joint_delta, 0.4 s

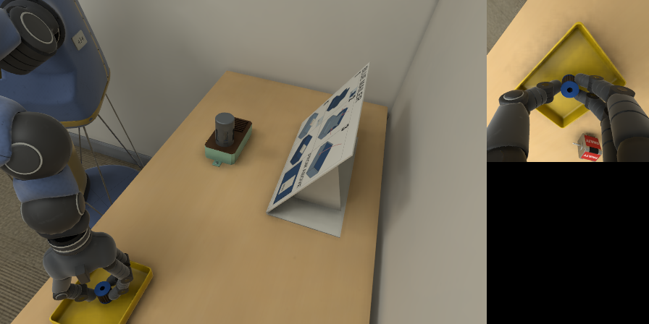R joints 32 127 -55 119 -61 19 80, 307 -793 39, 0 0 -100, 95 30 0, 19, tips 0 -21 176, 15 20 177, -15 21 178. Torso joints 499. Base. Camera 524 -1115 686, 12 71 -69, 99 -12 5

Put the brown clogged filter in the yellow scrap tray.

R500501500501500499500510t500495500i500505500m500505500
